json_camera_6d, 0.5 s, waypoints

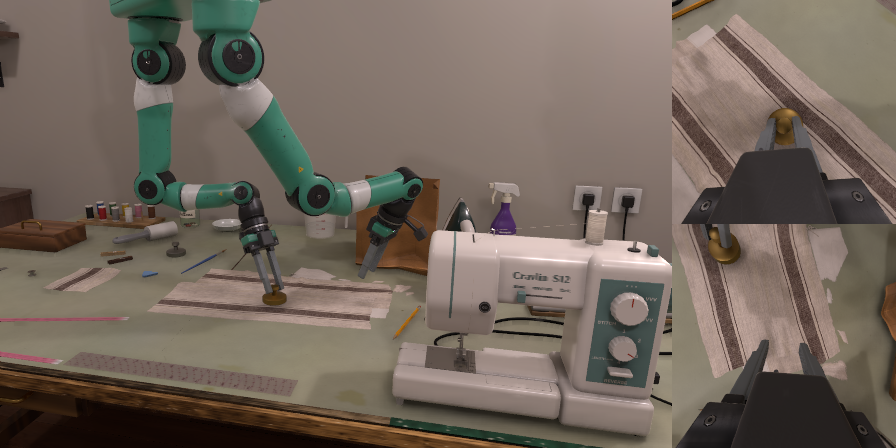R 79 113 1283, -33 84 43, 51 -22 83, 44. L -152 154 1274, 32 94 -14, -76 16 -63, 23. Base. Camera 530, 1 -96 -26
{"right": {"position": [0.079, 0.113, 1.283], "rotation": [-0.796, -0.490, 0.354, 0.508, -0.223, 0.832], "gripper": 0.044}, "left": {"position": [-0.152, 0.154, 1.274], "rotation": [0.564, -0.305, -0.767, -0.762, 0.163, -0.626], "gripper": 0.023}, "base": [0.000, 0.000, 0.000]}

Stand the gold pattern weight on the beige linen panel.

{"right": {"position": [0.079, 0.113, 1.283], "rotation": [-0.796, -0.489, 0.358, 0.511, -0.224, 0.830], "gripper": 0.044}, "left": {"position": [-0.152, 0.161, 1.276], "rotation": [0.574, -0.305, -0.760, -0.755, 0.163, -0.635], "gripper": 0.055}, "base": [0.000, 0.000, -0.001]}
